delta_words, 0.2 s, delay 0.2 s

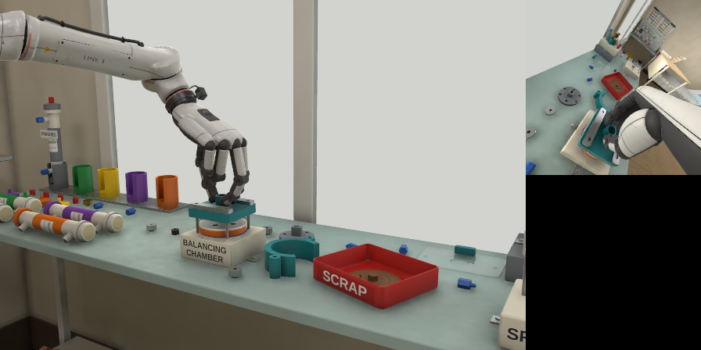R -89 247 1067, -1 100 0, 85 0 -53, 16, tips 22 47 177, 34 85 178, 9 85 178, -14 61 79, -31 60 72. Camera 375, 0 19 98, 100 1 0

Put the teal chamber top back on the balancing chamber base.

R down 10 close 15t503524492i497488496m500489495r500500500l501500500
